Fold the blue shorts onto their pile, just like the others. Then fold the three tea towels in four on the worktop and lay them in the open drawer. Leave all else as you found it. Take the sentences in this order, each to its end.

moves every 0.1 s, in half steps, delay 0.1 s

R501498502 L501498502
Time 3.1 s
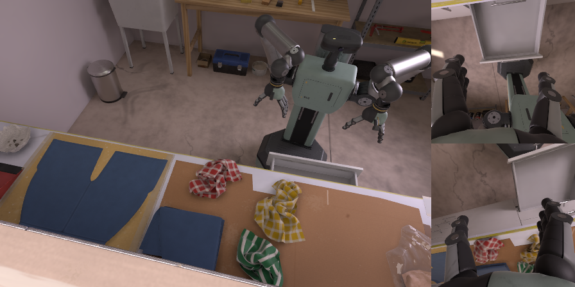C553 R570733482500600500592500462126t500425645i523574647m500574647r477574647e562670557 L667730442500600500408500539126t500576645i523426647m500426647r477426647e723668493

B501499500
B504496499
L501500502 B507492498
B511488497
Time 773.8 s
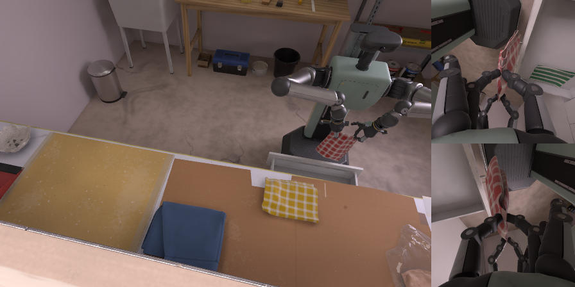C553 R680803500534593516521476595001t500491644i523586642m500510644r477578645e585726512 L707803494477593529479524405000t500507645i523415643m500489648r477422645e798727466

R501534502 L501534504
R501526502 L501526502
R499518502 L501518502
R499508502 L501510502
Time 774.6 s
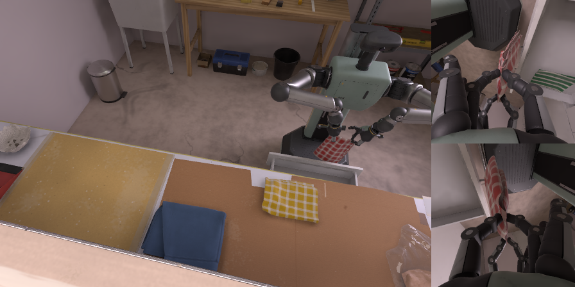C553 R680812500534593516521476595001t500491644i523586642m500510644r477578645e585732510 L707812494477593529479524405000t500507645i523415643m500489648r477422645e797732464

hold
hold
L500500500
hold
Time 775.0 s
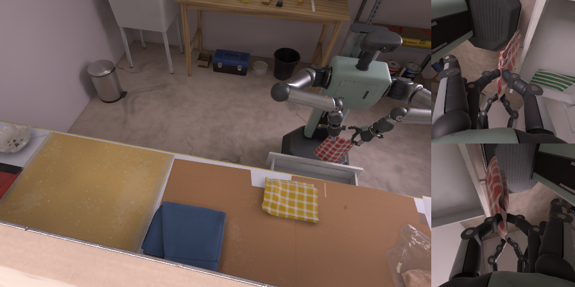C553 R680812500534593516521476595001t500491644i523586642m500510644r477578645e585732510 L707812494477593529479524405000t500507645i523415643m500489648r477422645e797732464

hold
hold
hold
hold
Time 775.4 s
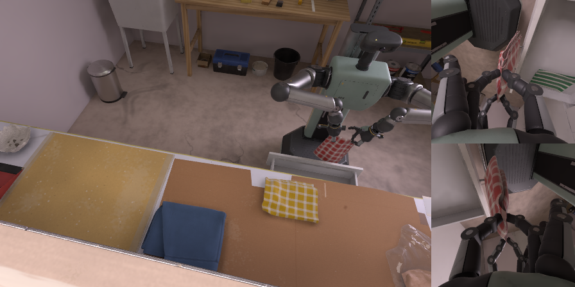C553 R680812500534593516521476595001t500491644i523586642m500510644r477578645e585732510 L707813494477593529479524405000t500507645i523415643m500489648r477422645e797732464

hold
hold
hold
hold
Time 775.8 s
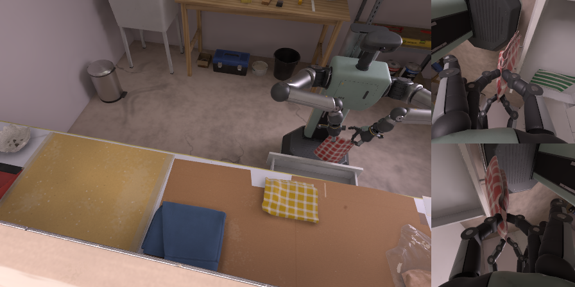C553 R680812500534593516521476595001t500491644i523586642m500510644r477578645e585732510 L707813494477593529479524405000t500507645i523415643m500489648r477422645e797732464

hold
hold
hold
hold
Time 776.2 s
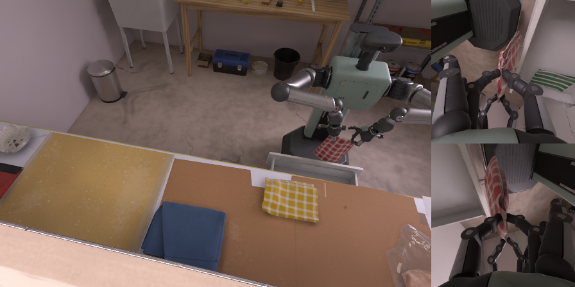C553 R680812500534593516521476595001t500491644i523586642m500510644r477578645e585732510 L707813494477593529479524405000t500507645i523415643m500489648r477422645e797732464

hold
hold
R500498500 L498498501
R498500494498500501500 L498500494
R496502487 L496502487
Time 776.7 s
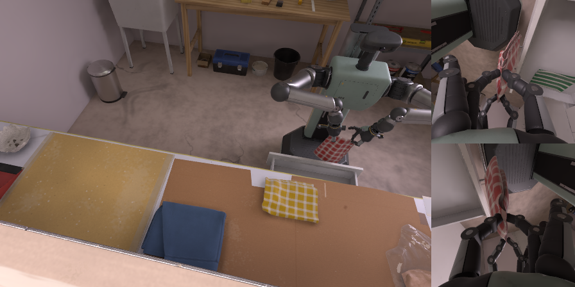C553 R680812500534593516521476595001t500491644i523586642m500510644r477578645e585732510 L707813494477593529479524405000t500507645i523415643m500489648r477422645e797732464

R495504476499500502500 L495504476498500499500
R493506469499500502500 L493506471e491494496
R491510463497500503500 L491508463496500499500
R490512457 L490510457
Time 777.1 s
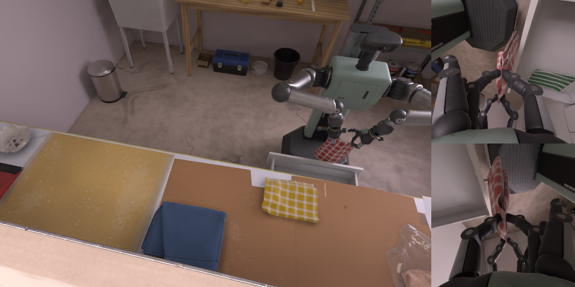C553 R679814494532593515521477595001t500491644i523586642m500510644r477578645e587732508 L705814488477593528479523405000t500507645i523415643m500489648r477422645e795732463

R490514451494500502500 L489516449494500500500
R488518445492500502500 L488518443492500500500
R487522441493500504500e516500485 L487520441492500500500
R486526437493500504500 L486526439491500498500
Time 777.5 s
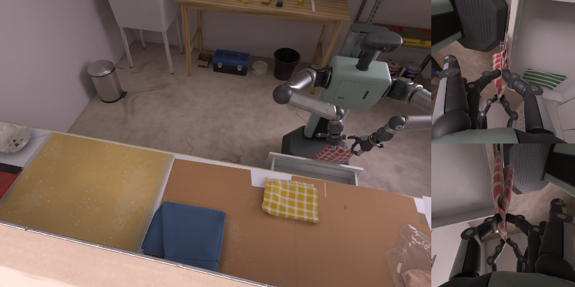C553 R676817484531594512521481596001t500491644i523586642m500510644r477578645e588733506 L703817478477594524479519404000t500507645i523415642m500489648r477422645e792733462

R486528439491500505500 L487530441489500499500
R485530442491500505500 L488530443489500499500e476506490
R488534445491500505500 L488534445489500499500e476506490
R489538447491500505500 L488538445489500499500
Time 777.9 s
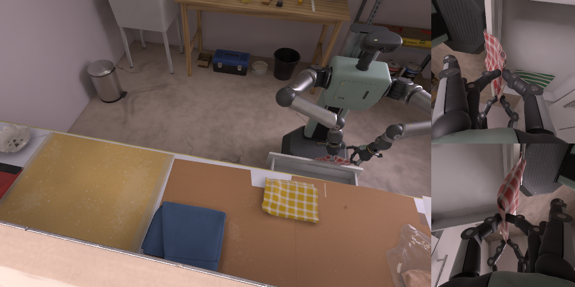C553 R673823470528596507522486597001t500491644i523586642m500510644r477578645e592735502 L700824464478596518479513403000t500507645i523415642m500489648r477422645e787735460

R489542449492500507500 L487542448489500499500
R489544449492500507500 L487544450489500499500
R488544451489500505500 L490544451490500501500
R488542451488500503500 L490542451490500501500
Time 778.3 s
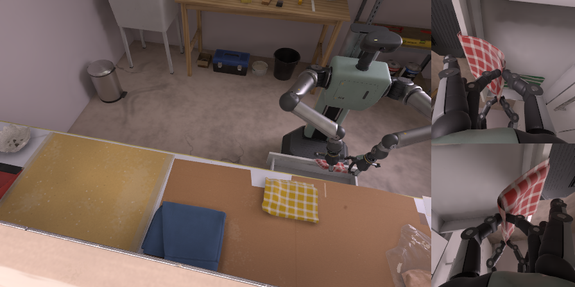C553 R671833458524597502522493597001t500491644i523586642m500509644r477578645e596739498 L697833452479597511478506403000t500507645i523415642m500489648r477422645e781738457

R490544451490500503500 L488544451490500501500
R488544451491500505500 L490544451489500499500
R490546451489500505500e522518483 L490546451490500501500
R488544451488500503500 L490544451488500501500
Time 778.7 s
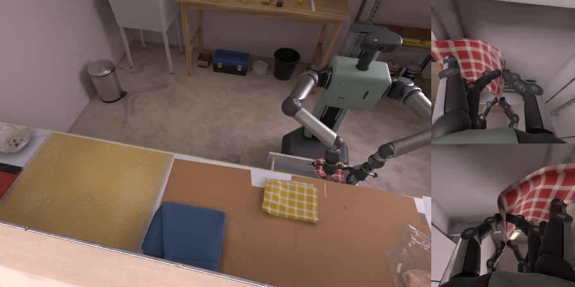C553 R668844445520598494522501598001t500491644i523586642m500509644r477578645e602745494 L694844439479598504478499402000t500507645i523415642m500489648r477422645e775745455

R490544451488500503500 L490544451488500501500e467520495
R487544450489500505500 L487542450488498501500e468522497
R490544451489500505500 L488542451488498501500
R490542451490502503500 L492542450489500499500
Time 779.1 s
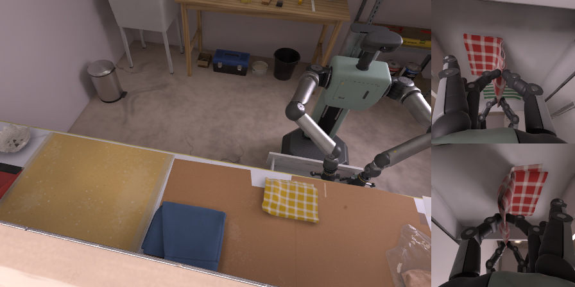C553 R666853435518598488521508597001t500491644i523586642m500509644r477578645e605749491 L692853429478598497478492403000t500507645i523415642m500489648r477422645e770748454

R489536447488502503500 L489538449488500501500
R487542450489500505500e535528484 L487542450488500501500
R489540449489500505500e537528485 L489540447487500500500
R490536451488500503500e534526488 L489536449487500500500
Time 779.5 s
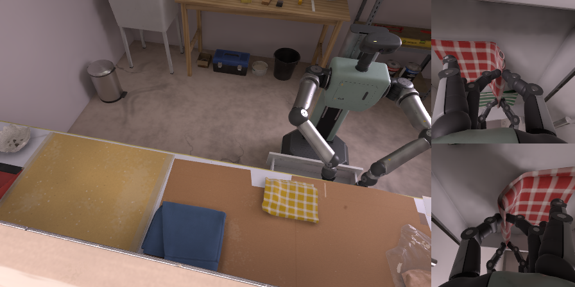C553 R663863423515597481522516596001t500491644i523586642m500509644r477578645e611756488 L690863417478597489478484404000t500507645i523414642m500489648r477422645e764755454

R490532457488500503500e527532492 L490530457490498501500
R490524459491500505500e527532494 L493524460490498501500
R492518467492500502500e528524490 L492520467
R492516473 L493516471494500502500
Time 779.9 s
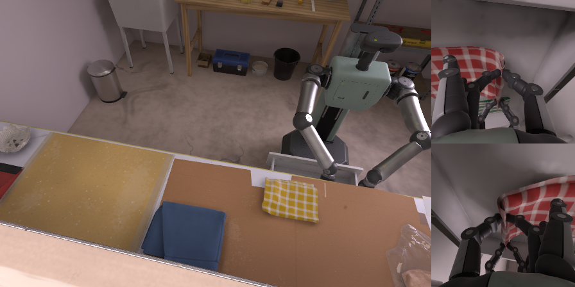C553 R660871412512596473521524595001t500491644i523586642m500509644r477578645e619763486 L687871406478596481479476405000t500507645i523414642m500489648r477422645e756762454

R494510479496500501500 L494510479
R495506485 L497506484
R500502492 L498502492498500501500
L500500500
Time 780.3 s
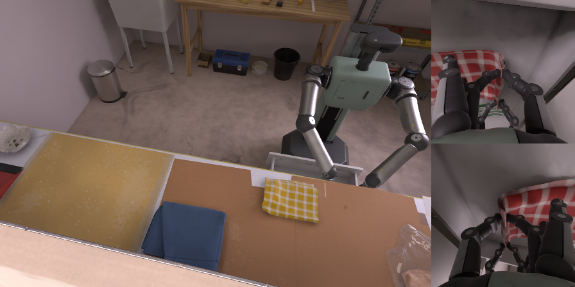C553 R659873407512595472521526594001t500491644i523586642m500509644r477578645e621764485 L686873401478595479479475406000t500507645i523414642m500489648r477422645e753764455

hold
hold
R500502500 L500502500
R499506498 L499506498
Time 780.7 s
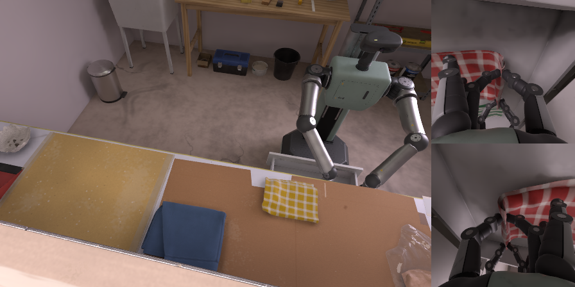C553 R659873407511595471521526594001t500491644i523586642m500509644r477578645e622765485 L686874401477595479479474406000t500507645i523414642m500489648r477422645e753764455

R499508496 L499508496
R499508496 L501508496
R499508498 L501508496
R499506498 L499506498
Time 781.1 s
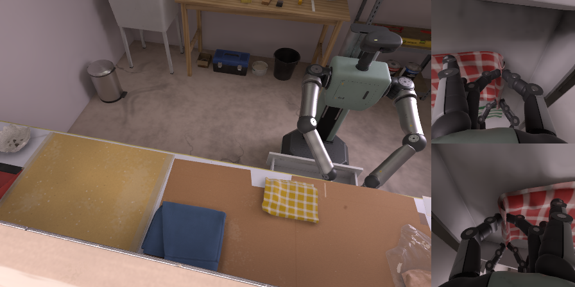C553 R659876406511595471521526594001t500491644i523586642m500509644r477578645e624767485 L686876400477595479479474406000t500507645i523414642m500489648r477422645e752766455

R499504498 L499502498
L500500500
hold
hold
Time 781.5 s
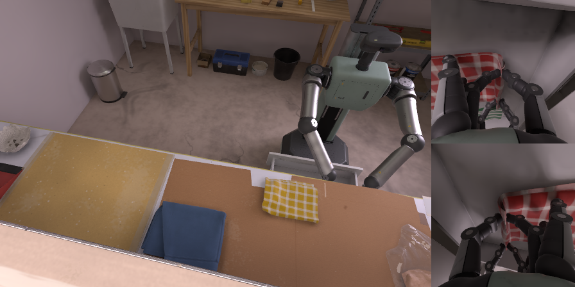C553 R659877405512595472521526594001t500491644i523586642m500509644r477578645e625768485 L685877399477595479479474406000t500507645i523414642m500489648r477422645e751767456

Rt500521488i500500499 Lt500477486i500496497m500538476
Rt500514492i500504497m500479489r500506497 Lt500486491i500493495m500528484r500494497
Rt500499498i500512491m500496498r500516491 Lt500502497i500492494m500508494r500483490
Rt500489501i500516488m500509502r500519489 Lt500513500i500487490m500493499r500483490
Rt500488501m500512503r500516489 Lt500515501m500489500r500487491
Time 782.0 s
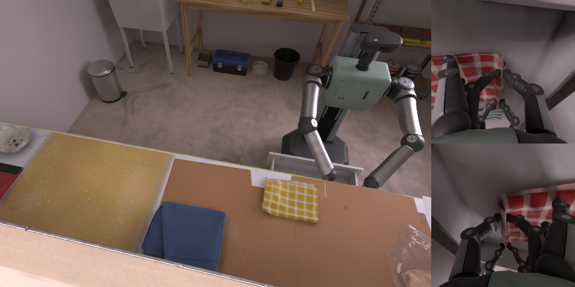C553 R659877405511595471521526594004t500488644i523592637m500510644r477588640e625768485 L686877399477595479479474406002t500509644i523412640m500490646r477412640e751767456

Rt500489501m500512502r500511491 Lt500514501m500488501r500489491
Rt500494500i500503497m500506501r500505496 Lt500507501m500494501r500492493
Rt500498500m500501500 Lt500502500r500494495
Li500495496
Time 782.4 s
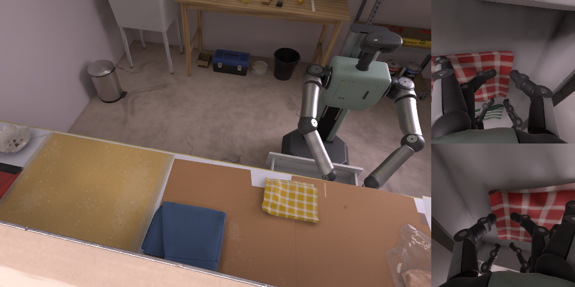C553 R659877405511595471521526594026t500478645i523602629m500521647r477598633e625768485 L686877399477595479479474406026t500522645i523406636m500479647r477399630e751767456

Rt500501500i500501500r500504496 Lm500501500
Rr500503497 Li500496497
Rr500503497 Li500496497
Li500496497
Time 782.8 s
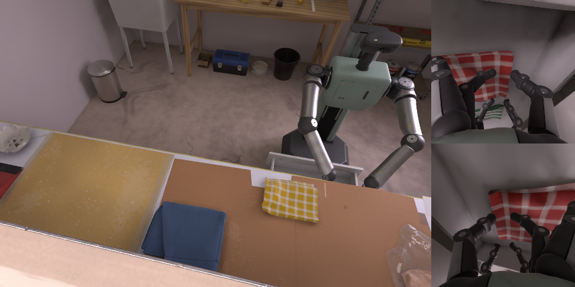C553 R659877405511595471521526594025t500478645i523604628m500521647r477600631e625768485 L686877399477595479479474406025t500522645i523403634m500480647r477397629e751767456

Li500496496
hold
hold
R499488504 L501488504
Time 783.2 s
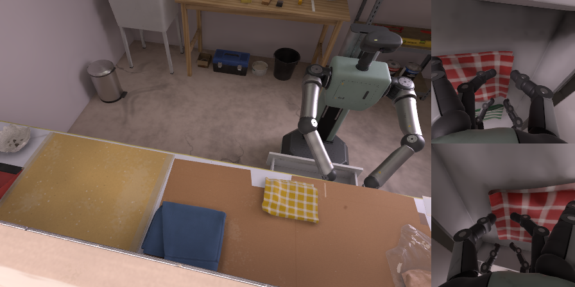C553 R659877405511595471521526594025t500478645i523603629m500521647r477600632e625768485 L686877399477595479479474406025t500522645i523399631m500480647r477397629e751767456

R500476506498500501500 L502476506i500499499
R500464508 L502464508498500501500
R505456515498500501500 L502454514
R504450522500500500500 L505450524
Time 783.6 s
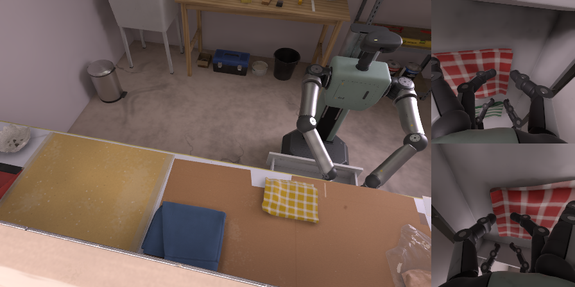C553 R659873406511595471521527594025t500478645i523603629m500521647r477600632e622764485 L686873400477595478479473406025t500522645i523398629m500480647r477397629e753764455

R505448530 L507448529502500499500
R506450536504500499500 L510450535504500499500
R508450541506500498500 L511450538504500499500
R506452540506500498500 L511452538506500498500
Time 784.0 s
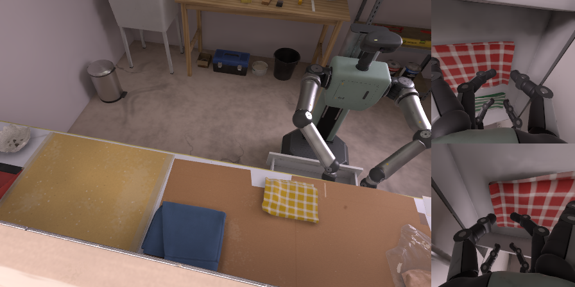C553 R661860413512595472521525594025t500478645i523603629m500521647r477600632e613754488 L688860407477595479479474406025t500522645i523398629m500480647r477397629e762754454

R503452539506500498500 L511452538508500498500
R505452538507500496500 L511452536508500500500
R505450538507500496500 L513450536506500500500
R503450539508500498500e482466511 L515450537506500500500
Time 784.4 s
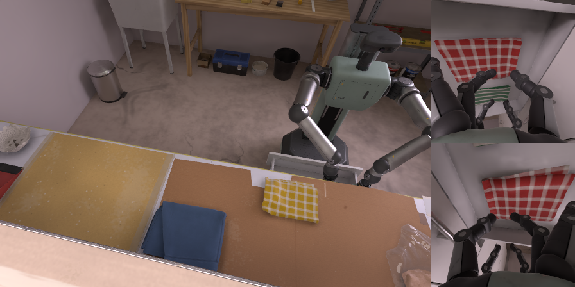C553 R661850422514596476522521595025t500478645i523603629m500521647r477600632e607747491 L690850415478596484479479404025t500522645i523398629m500480647r477397629e769747454

R505452538508500498500e486466510 L513452536508502500500
R502458535506500498500 L512458534508502500500
R501462531506500498500 L511462530506500498500
R502470527 L509470522504500499500
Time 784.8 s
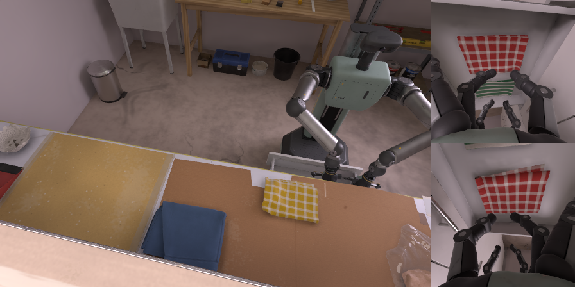C553 R662841429515597480522517596025t500478645i523603629m500521647r477600632e604742493 L693841422478597489478484404025t500522645i523398629m500480647r477397629e773742455

R503476518504500499500 L507478517504500499500
R500488508 L505488509
hold
hold
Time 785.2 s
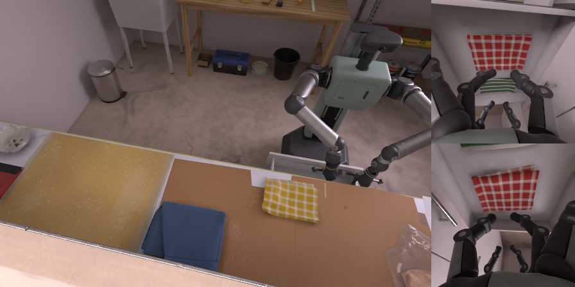C553 R662837433515597483522514597025t500478645i523603629m500521647r477600632e602739494 L694837425479597491478486403025t500522645i523398629m500480647r477397629e775739456

hold
hold
R501494502 L499494502e494492500
R501488502e502490499 L499488502e496486499
R501480502e502482499 L501480502e498482501
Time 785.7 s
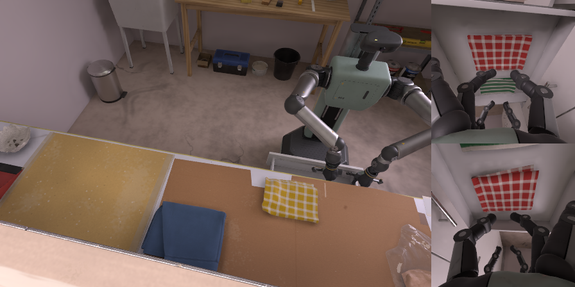C553 R662836433515597483522514597025t500478645i523603629m500521647r477600632e602738494 L694836425479597491478486403025t500522645i523398629m500480647r477397629e775738456

R501474502e502476499 L501474502e498476499
R501466502e501470498 L501466502e498470499
R498458501e501462498 L500458500e498462499
R499456502e502460499 L501454502e498458499
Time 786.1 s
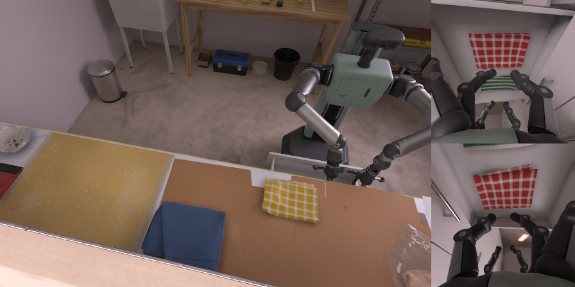C553 R662829433515597483522514597025t500478645i523603629m500521647r477600632e602731494 L694830425479597491478486403025t500522645i523398629m500480647r477397629e775730456

R501450502e500456500 L501448502e498456501
R501444502e500454500 L501446502e500454500
R501448502e502456499 L501450502e498456501
R501458502e502462499 L501458502e498464499
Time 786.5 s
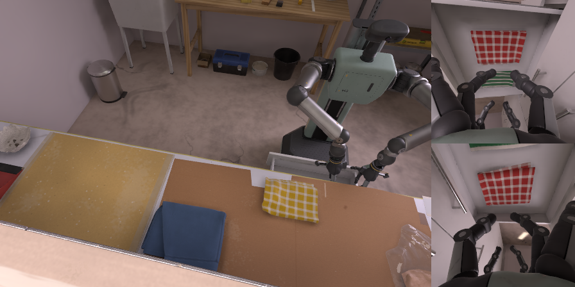C553 R662818433515597483522514597025t500478645i523603629m500521647r477600632e602720495 L694819425479597491478486403025t500522645i523398629m500480647r477397629e775720456

R500460500e501464498 L500460500e498464499
R500458500e501462498 L500460500e498460499
R501458502e501458498 L499458502e496458499
R501454502e502456499 L499452504e498458499
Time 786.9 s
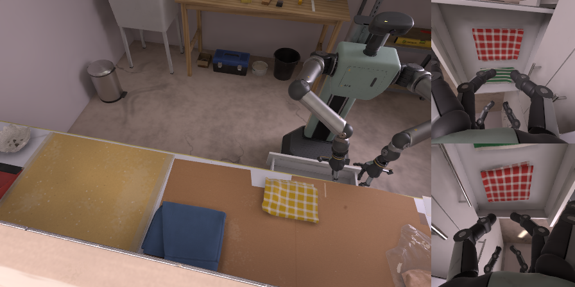C553 R662811433515597483522514597025t500478645i523603629m500521647r477600632e602714495 L694811425479597491478486403025t500522645i523398629m500480647r477397629e775714456

R501454502e502458499 L501454502e498458501
R501460502e502466499 L502462501e498464501
R501468502e501472498 L501468502e498472499
R501462502e501466498 L498460501e498466499
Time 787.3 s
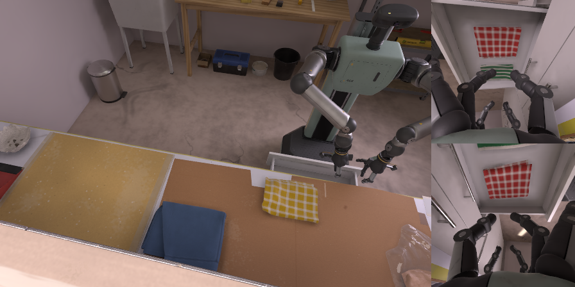C553 R662802433515597483522514597025t500478645i523603629m500521647r477600632e602705495 L694802425479597491478486403025t500522645i523398629m500480647r477397629e775704456

R501458502e501462498 L501458502e498462499
R501454502e502458499 L501456504e498458499
R501458502e502460499 L501458502e498460499
R501460502e501462498 L501458502e498462499
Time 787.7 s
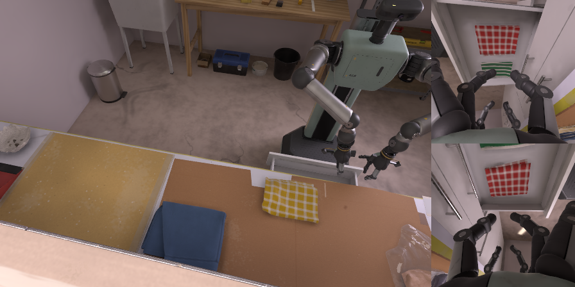C553 R662793433515597483522514597025t500478645i523603629m500521647r477600632e602696495 L694793425479597491478486403025t500522645i523398629m500480647r477397629e775696456

R501458502e501462498 L501458502e498462499
R501454502e502458499 L501454502e498458499
R499454502e502458499 L501454502e498458499
R499454502e502458499 L501456502e498460499
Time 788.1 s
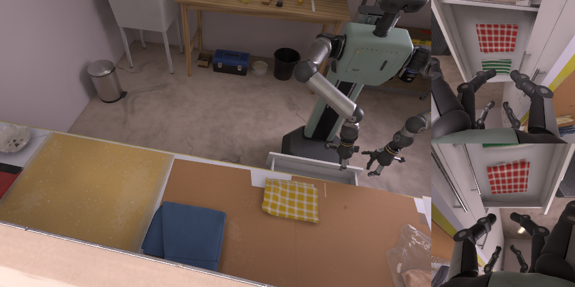C553 R662784433515597483522514597025t500478645i523603629m500521647r477600632e602687495 L694784425479597491478486403025t500522645i523398629m500480647r477397629e775686456

R501458502e503460497 L499458502e496460499
R501456502e503460497 L499456502e496460499
R501456502e501460498 L501456502e498460499
R501456502e501460498 L501456502e498458499
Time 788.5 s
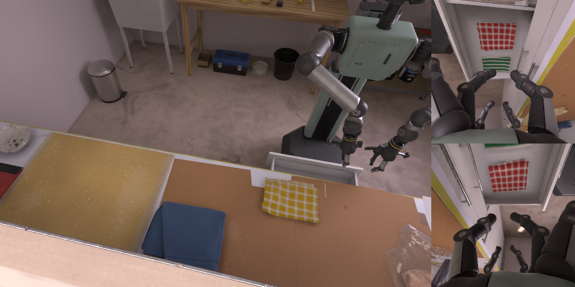C553 R662773433515597483522514597025t500478645i523603629m500521647r477600632e602675495 L694773425479597491478486403025t500522645i523398629m500480647r477397629e775675456

R501454502e502458499 L501452502e498456499
R501454502e502458499 L501454502e498458499
R501456502e503460497 L501458502e498460499
R501456502e503458497 L501456502e498460499
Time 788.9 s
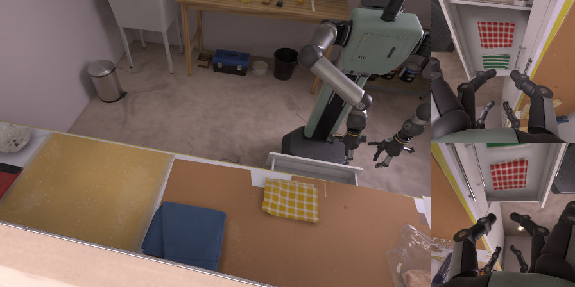C553 R662764433515597483522514597025t500478645i523603629m500521647r477600632e602667495 L694765425479597491478486403025t500522645i523398629m500480647r477397629e775667456

R501456502e501458498 L501456502e496460499
R501460502e501462498 L501460502e496460499
R501468502e503466497 L501466502e495464497
R499476502e503474497 L499474502e496474499
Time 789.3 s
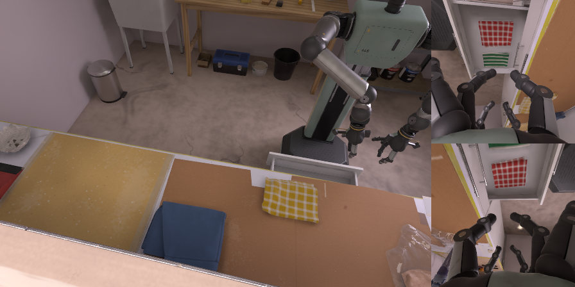C553 R662755433515597483522514597025t500478645i523603629m500521647r477600632e602658494 L694756425479597491478486403025t500522645i523398629m500480647r477397629e775658456

R499482502e502484499 L499482502e496484499
R501490504 L501490502
hold
hold
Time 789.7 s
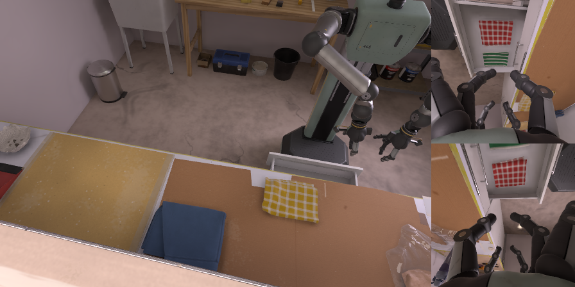C553 R662752433515597483522514597025t500478645i523603629m500521647r477600632e602654494 L694752425479597491478486403025t500522645i523398629m500480647r477397629e775654456

hold
B501498500
B506494500
B513487500
B520480500
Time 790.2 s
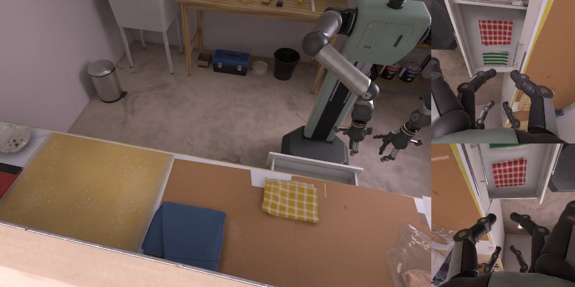C553 R661751432515597482522514597025t500478645i523603629m500521647r477600632e599654492 L693751424478597491478486403025t500522645i523398629m500480647r477397629e772654454

B527473500
B533467500
B537462501
B540459501
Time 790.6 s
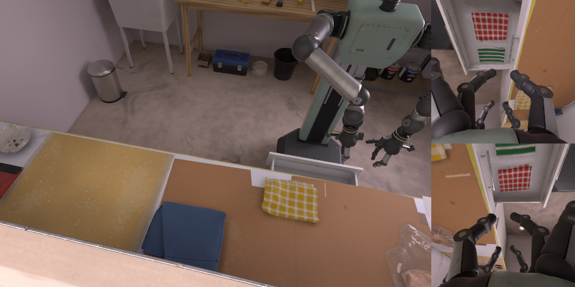C553 R648752424515597483522514597025t500478645i523603629m500521647r477600632e587654485 L680752416479597491478486403025t500522645i523398629m500480647r477397629e760654447

B543456501
B546454500
L499498502 B547453500
B548452500
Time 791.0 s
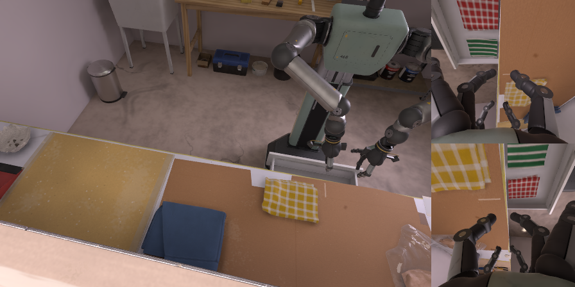C553 R622752408515597483522514597025t500478645i523603629m500521647r477600632e558654467 L654752400479597491479486403025t500522645i523398629m500480647r477397629e731654429

R499498502 B547452501
B545454501
B542457500
B538461500
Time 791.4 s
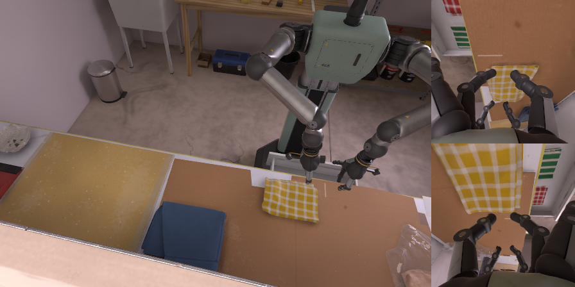C553 R600752394516597483521514597025t500478645i523603629m500521647r477600632e539654455 L632752387479597491479486403025t500522645i523398629m500480647r477397629e713654418

B533466500
B528471501
B523477500
B517483500
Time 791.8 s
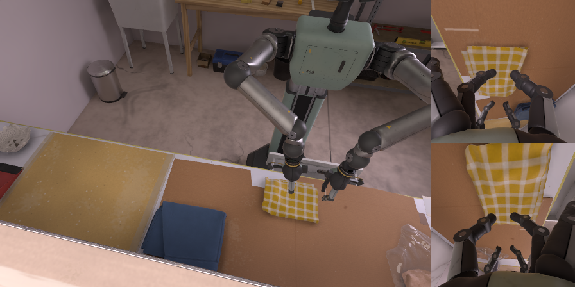C553 R580752382516597483521514597025t500478645i523603629m500521647r477600632e518654443 L612752375479597491479486403025t500522645i523398629m500480647r477397629e692654405

B510490500
hold
hold
L515498508496500499500
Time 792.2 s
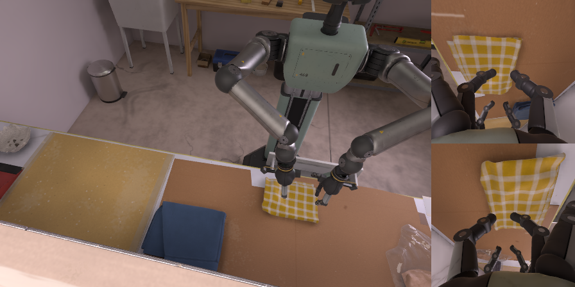C553 R575752379516597483521514597025t500478645i523603629m500521647r477600632e515654441 L607752372479597491479486403025t500522645i523398629m500480647r477397629e689654403

L522502512493500498500
L530508516491498496500
L539510520486498496500
L545512524484498496500
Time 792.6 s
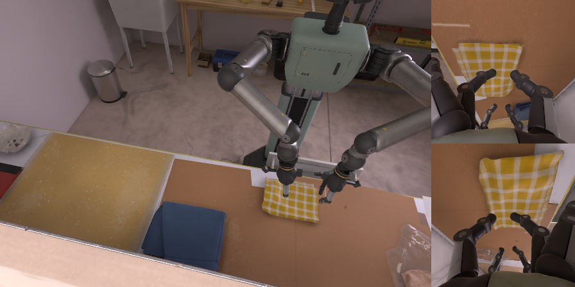C553 R576752379515597483521514597025t500478645i523603629m500521647r477600632e516654441 L613753374480597486479482404025t500522645i523398629m500480647r477397629e692653404

L548512528482498495500
L546514528482498495500
L544516529482498495500
L543520531482498495500
